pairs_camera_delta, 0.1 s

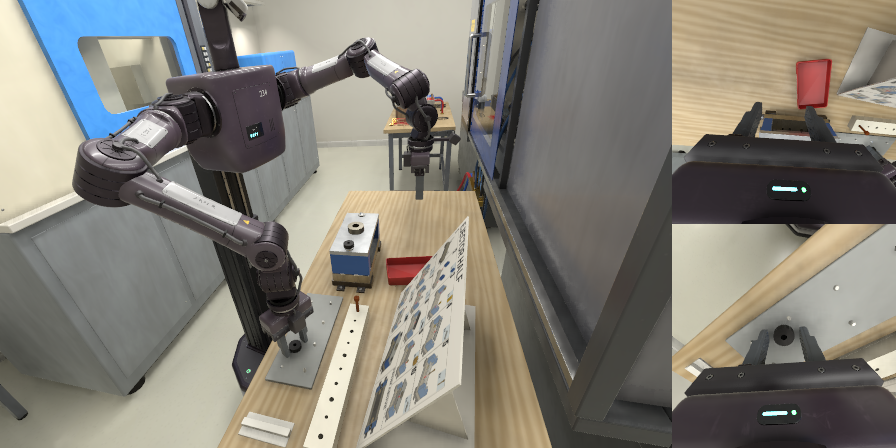R -99 284 744, 11 87 49, 70 -41 58, 44. L 243 -99 915, 11 87 49, -24 50 -83, 62. Base. Camera 624, -10 -87 -49

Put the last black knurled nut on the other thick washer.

R: position x=+1 y=+0 z=+0 rotation rx=+0.0 ry=-0.4 rz=-0.2 grip=-40 | L: position x=+0 y=+0 z=+0 | base forward=+0 left=+0 turn_left=+0.0
